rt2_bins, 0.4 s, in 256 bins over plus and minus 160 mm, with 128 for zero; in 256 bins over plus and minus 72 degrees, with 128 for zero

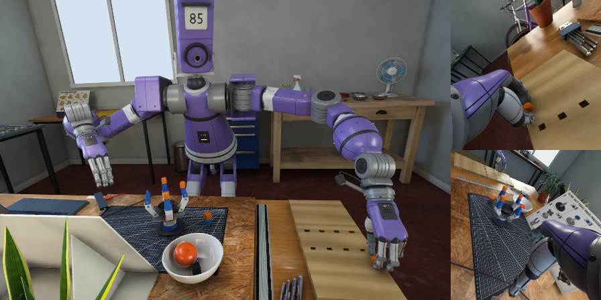R 416 -258 171, 0 -1 -100, 70 71 -1, 96, tips 15 -12 123, 21 106 124, 4 106 125, -13 107 122. L 578 518 33, 0 0 -100, -100 -1 0, 28, tips 15 -25 124, 23 -68 126, 6 -68 125, -10 -40 66. Base. Camera 1081 223 479, -94 -11 -32, -11 99 -4

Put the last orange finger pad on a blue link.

0 128 128 128 128 128 128 0 128 128 128 128 128 128 128 128 128 128 128 128 128 128 128 128 128 128 216 128 123 128 128 135 128 128 134 128 128 128 128 128 128 128
